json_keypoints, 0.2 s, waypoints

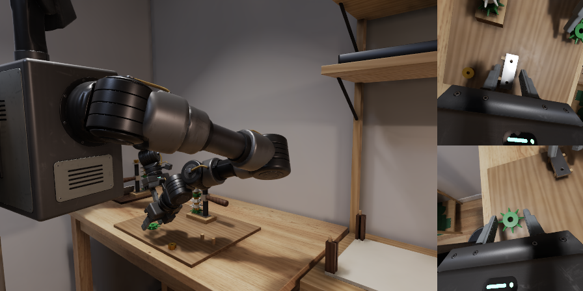R 406 29 47, 12 70 -71, 98 -17 0, 55. L 565 130 58, -8 -42 -90, -98 17 0, 41. Base. Camera -258 -667 418, 84 53 -11, 53 -84 -2
{"right": {"points": [390.7, -54.1, 132.2, 368.7, 35.9, 47.3, 442.4, 22.8, 47.3]}, "left": {"points": [574.2, 180.0, 166.4, 535.0, 135.0, 57.9, 594.9, 124.5, 57.7]}, "base": [0.0, 0.0, 0.000]}

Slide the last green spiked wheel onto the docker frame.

{"right": {"points": [413.0, -61.2, 179.1, 394.9, 28.0, 94.1, 460.5, 16.4, 94.1]}, "left": {"points": [573.9, 179.9, 166.5, 534.7, 134.9, 58.1, 594.6, 124.3, 57.9]}, "base": [-0.1, 0.0, 0.000]}
